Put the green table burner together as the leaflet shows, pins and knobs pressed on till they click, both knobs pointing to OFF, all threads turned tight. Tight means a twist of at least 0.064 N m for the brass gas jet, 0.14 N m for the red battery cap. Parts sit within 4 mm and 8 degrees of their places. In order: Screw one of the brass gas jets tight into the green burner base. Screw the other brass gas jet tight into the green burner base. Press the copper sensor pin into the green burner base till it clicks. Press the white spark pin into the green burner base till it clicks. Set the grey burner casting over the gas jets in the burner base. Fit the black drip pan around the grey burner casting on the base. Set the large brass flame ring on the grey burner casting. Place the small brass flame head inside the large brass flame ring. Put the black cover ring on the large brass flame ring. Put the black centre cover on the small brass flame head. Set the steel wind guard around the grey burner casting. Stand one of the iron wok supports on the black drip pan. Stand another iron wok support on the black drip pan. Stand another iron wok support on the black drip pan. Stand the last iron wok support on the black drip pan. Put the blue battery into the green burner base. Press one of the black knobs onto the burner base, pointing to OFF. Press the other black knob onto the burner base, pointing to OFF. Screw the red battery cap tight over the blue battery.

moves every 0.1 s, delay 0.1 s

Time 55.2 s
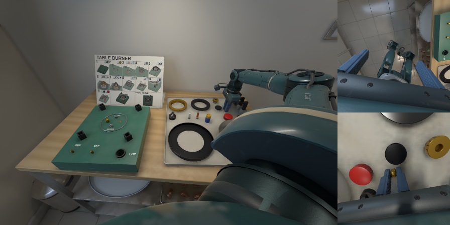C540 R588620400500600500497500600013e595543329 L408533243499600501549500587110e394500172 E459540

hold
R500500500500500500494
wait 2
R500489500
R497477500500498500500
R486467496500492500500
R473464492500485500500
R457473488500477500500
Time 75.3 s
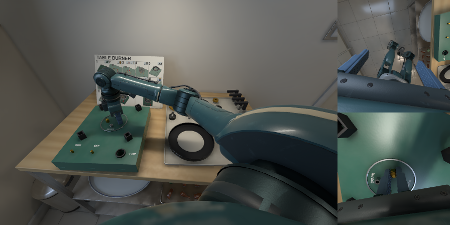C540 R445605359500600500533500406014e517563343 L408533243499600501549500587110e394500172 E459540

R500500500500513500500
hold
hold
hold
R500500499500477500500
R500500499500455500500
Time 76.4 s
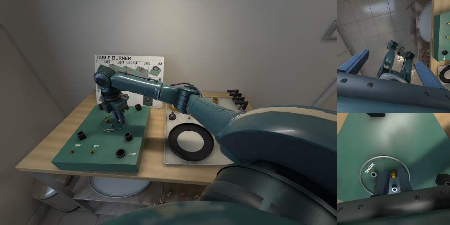C540 R446604359500600500587500451021e517561344 L408533243499600501549500587110e394500172 E459540

R500500500500445500500e502494502
R500500500500445500500
R500500500500445500500
R500500499500445500500e501493502
R500500500501445500500
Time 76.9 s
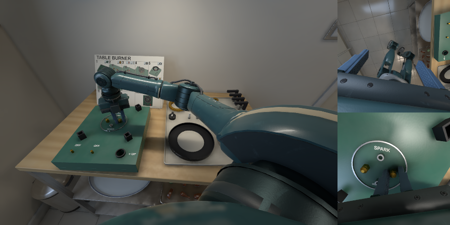C540 R446604359500600500588500547021e518558344 L408533243499600501549500587110e394500172 E459540

R500500500501445500500
R500500500500445500500
R500500500500445500500
R500500500500445500500
R500500500501445500500e500493502
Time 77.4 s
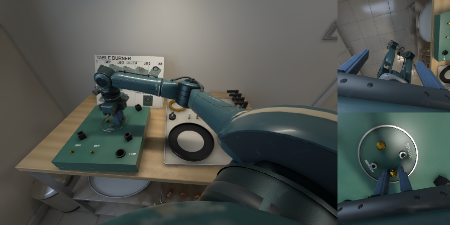C540 R446605359500600500507500600021e519556345 L408533243499600501549500587110e394500172 E459540

R500500500501445500500
R500499500500445500500
R500500500500445500500
R500500500501445500500
R500500500501445500500e501495501
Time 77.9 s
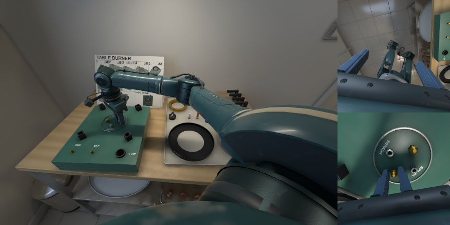C540 R446604359500600500420500560021e519554346 L408533243499600501549500587110e394500172 E459540

R500500500501445500500
R500500500500445500500
R500500500500445500500
R500500500501449500500
R500500500501467500500
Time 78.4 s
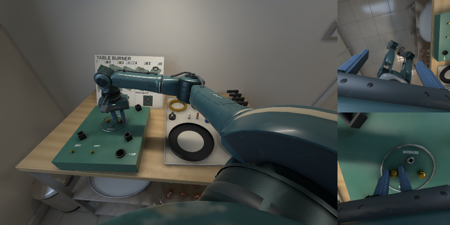C540 R446605359500600500407500464021e519552346 L408533243499600501549500587110e394500172 E459540

R500500500500487500500
hold
R500500500500500500492
hold
R500500500500501500492
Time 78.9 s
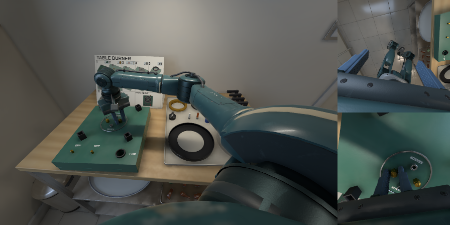C540 R446605359500600500421500438017e519552346 L408533243499600501549500587110e394500172 E459540

hold
hold
R501500501500500500494
hold
hold
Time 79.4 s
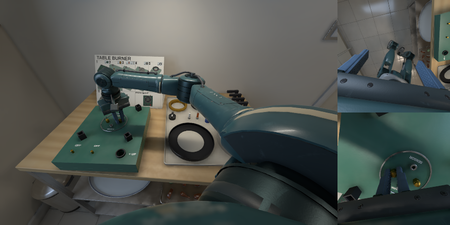C540 R445605359500600500421500439014e519552346 L408533243499600501549500587110e394500172 E459540

R501500500500500499492
hold
hold
R501500500500522500500e500497501
R501500500500544500500
R501500500499553500500
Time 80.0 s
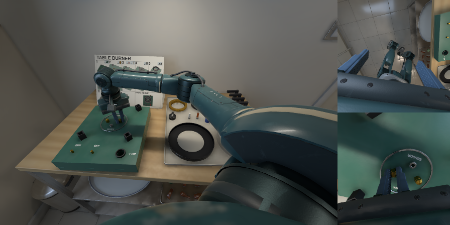C540 R445605359500600500415500448013e519552346 L408533243499600501549500587110e394500172 E459540

R501500500499554500500
R501500500499554500500
R501500500499554500500
R501500500499554500500e500500500
R501500500499554500500
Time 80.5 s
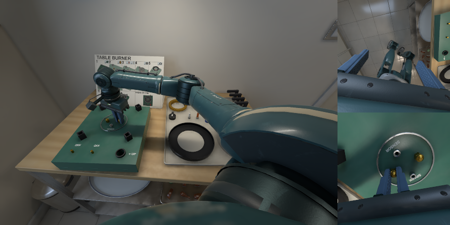C540 R445604359500600500414500550013e519553346 L408533243499600501549500587110e394500172 E459540

R501500500499554500500
R501500500499554500500
R501500500499554501500
R501500500499554501500
R501500500499554500500e500504499
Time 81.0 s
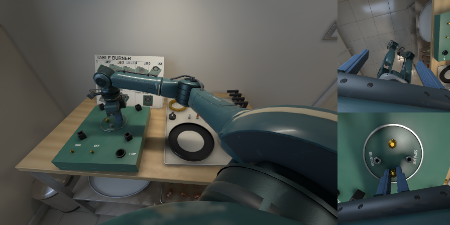C540 R445605359500600500494500600013e519555345 L408533243499600501549500587110e394500172 E459540

R501500500499554500500
R501500500499554500500
R501500500499554500500e500504499
R501500500499554500500
R501500501499554500500
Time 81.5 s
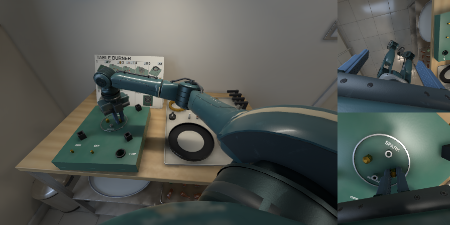C540 R445605359500600500573500568013e518558345 L408533243499600501549500587110e394500172 E459540

R501500501499554500500
R501500501499555500500e500504499
R501500501499555501500
R501500501500551501500
R501500500500533500493
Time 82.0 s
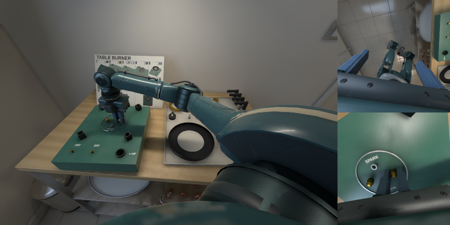C540 R445604359499600500595501469015e518560344 L408533243499600501549500587110e394500172 E459540

hold
R500500500500503500500
hold
hold
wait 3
R500500500500501500510
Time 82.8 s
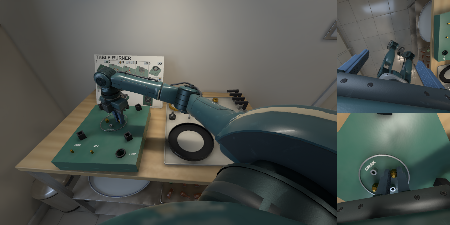C540 R445604359500600500587500451015e518561344 L408533243499600501549500587110e394499172 E459540

R500500500500501500509
R500500500500500500500
hold
R500494500
R500485500
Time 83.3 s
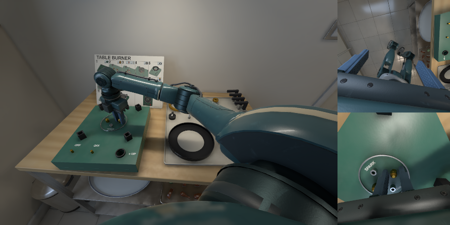C540 R446604359500600500587500450024e518561344 L408533243499600501549500587110e394499172 E459540

R506474501
R517466503e515480509
R533471508500499500500e531479513
R548487512500498500500e545489512
R558502514499498500500
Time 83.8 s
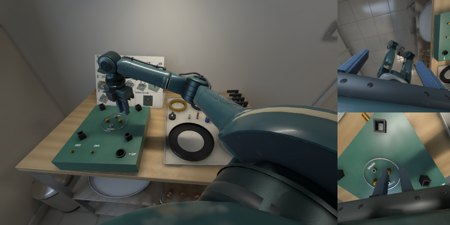C540 R455591362500600501587501451024e524554347 L408533243499600501549500587110e394499172 E459540

R560506515499498500500
R560508515
R560508515500498499500
R560508515500498499500
R560507515500498500500
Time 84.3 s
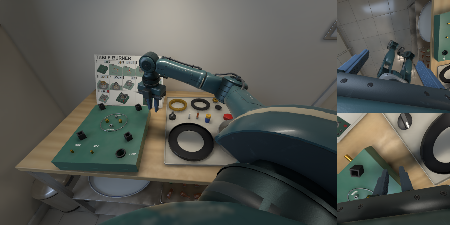C540 R487594370500600500589500454024e554555348 L408533243499600501549500587110e394500172 E459540

R560507515
R560507515500498499500
R560508515
R560508515500498500500
R558507515
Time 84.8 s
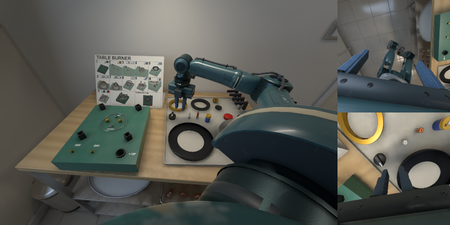C540 R519598377500600500590500457024e580550339 L408533243499600501549500587110e394500172 E459540

R555506514500498500500
R544508511
R527512507
R512512503
R504506501
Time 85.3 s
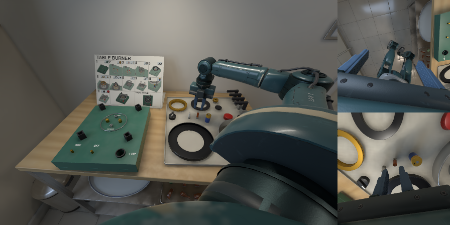C540 R541602383500600500591500460024e594543330 L408533243499600501549500587110e394500172 E459540

hold
hold
hold
R500509500
R500519499500499499500
R500523499
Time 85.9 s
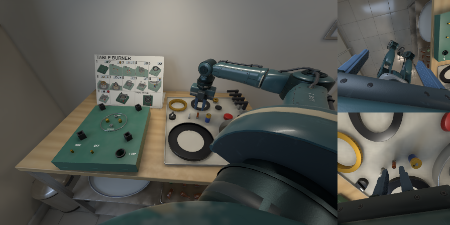C540 R542605383500600500591500459024e594543330 L408533243499600501549500587110e394500172 E459540

R499521500
R500519500
R500517500
R500510500
hold
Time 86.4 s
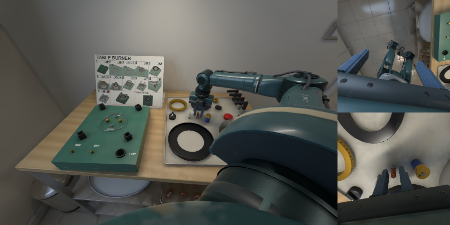C540 R542615383501600500592499460024e593545330 L408533243499600501549500587110e394500172 E459540

hold
R500500500500500500476
hold
hold
hold
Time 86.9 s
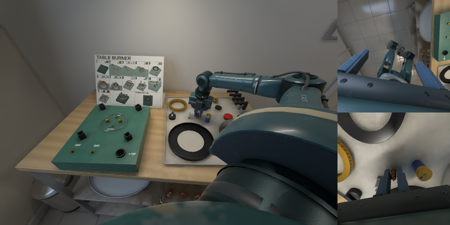C540 R542617383501600500592499460011e593545331 L408533243499600501549500587110e394500172 E459540

hold
hold
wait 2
R500488500
R499474499
R491462497
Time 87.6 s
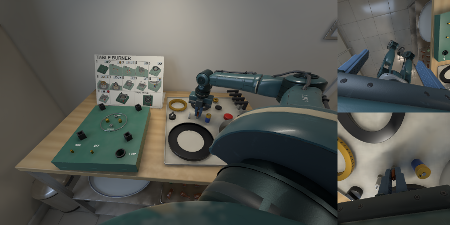C540 R542613383501600500592499460010e593545330 L408533243499600501549500587110e394500172 E459540

R479458493
R460468488
R445482483e472513521
R436492481
R434494481
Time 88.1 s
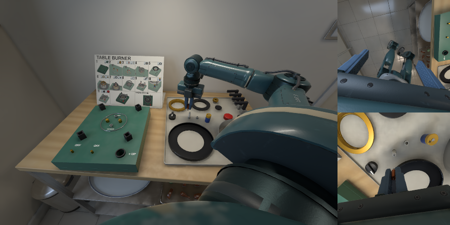C540 R523598377501600500592499460010e587547335 L408533243499600501549500587110e394500172 E459540

R434495480
R434495480
R435495481
R435495481500500501500
R434495480e441504509
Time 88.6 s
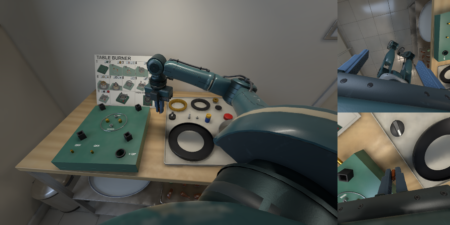C540 R488595367501600500592499460010e561556346 L408533243499600501549500587110e394500172 E459540

R434495480e441495506
R434494480e441489502
R435495480e440491496
R437495481e440494490
R442497483e446492487
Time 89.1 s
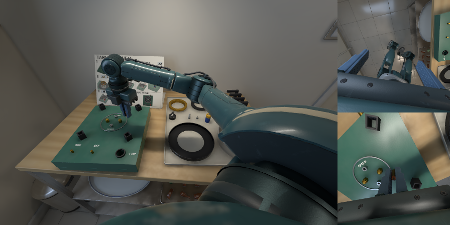C540 R453593356500600500592499460010e529554348 L408533243499600501549500587110e394500172 E459540

R459505488e462498488
R478512493e481504492
R492511498
hold
hold
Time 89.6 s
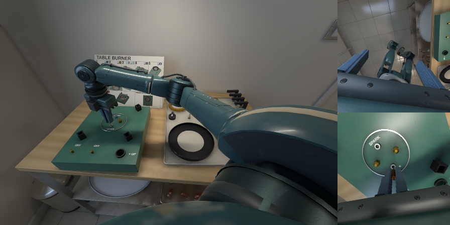C540 R438596352500600500592500460010e511553343 L408533243499600501549500587110e394500172 E459540

hold
R499504501
R499508501
R499510500
R500509500
R500509500
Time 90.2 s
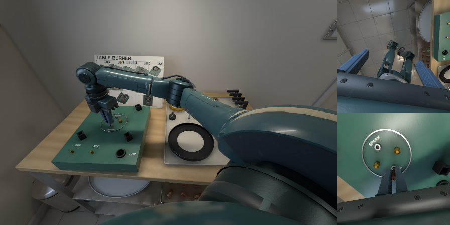C540 R437598352500600500592500460010e511554343 L408533243499600501549500587110e394500172 E459540

R500509500
R500508500
hold
hold
R499509500
R499513500
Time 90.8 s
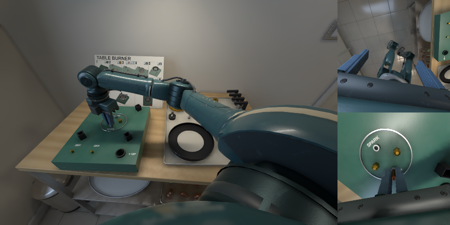C540 R437600352500600500592500460010e511556343 L408533243499600501549500587110e393500173 E459540

R499516500
R500516500
R500517500
hold
hold
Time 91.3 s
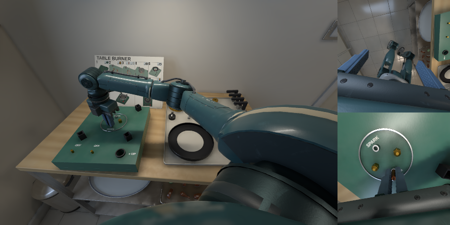C540 R437601353499600501592501460010e511556343 L408533243499600501549500587110e393500173 E459540

R500512500
R500508500
R500503500
R500499500
hold
R499498500
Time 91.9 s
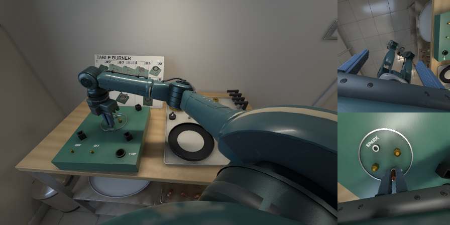C540 R438601352500600500592500460010e511556342 L408533243499600501549500587110e394500172 E459540

hold
hold
R500498500500500501512
hold
hold
R500501500
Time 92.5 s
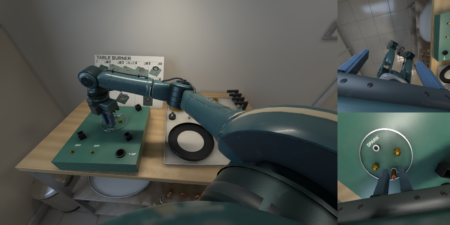C540 R437601352499600500592501460022e511556343 L408533243499600501549500587110e394500172 E459540

R500499500
R500490500
R501479500
R506466502
R515460505e510478508
R532472511e530478514
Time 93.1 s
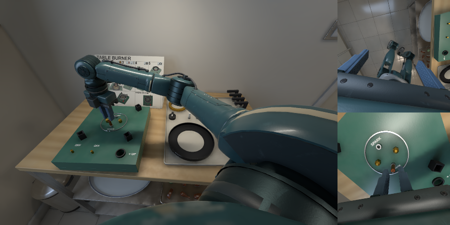C540 R439590353499600500592501460022e512553343 L408533243499600501549500587110e394500172 E459540

R549491516e547490516
R559505520e556502513
R560511520
R560513520
R560513520
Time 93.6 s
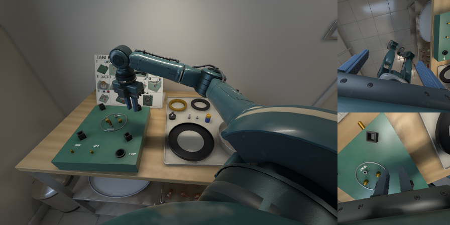C540 R466588361499600500592501460022e535549350 L408533243499600501549500587110e394499172 E459540

R560512520
R560512520
R560512520
R560512521
R559512521e544491483
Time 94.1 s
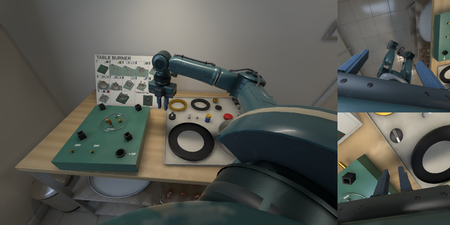C540 R498594372499600500592501460022e565550346 L408533243499600501549500587110e394500172 E459540

R559512520500501499503e541489481
R557511519
R552512517500500500500
R537513513
R520514507
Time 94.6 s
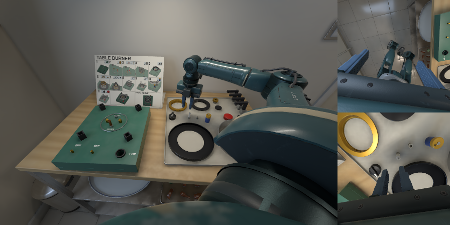C540 R525600381499600500591500460025e586546336 L408533243499600501549500587110e394500172 E459540

R507510502
hold
R500500500
R500500500
R500502500
R500510500
